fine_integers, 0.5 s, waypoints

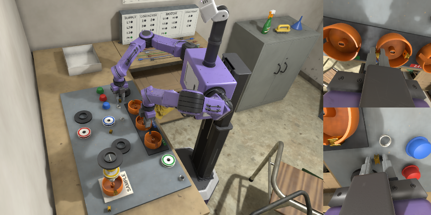R 501 -163 38, 0 0 -100, 96 29 0, 28. L 379 99 73, 1 0 -100, 19 -98 0, 11. Base. Camera 594 1008 1078, -22 -70 -68, -97 22 9
50089,-16314,3803,-18734,-25208,61,2779,37899,9899,7339,-31263,-3049,-112,1079,0,0,0

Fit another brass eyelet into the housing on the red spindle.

50063,-16314,3373,-18622,-25295,-73,0,37938,9877,6018,-31267,-3060,-103,0,15,0,-5
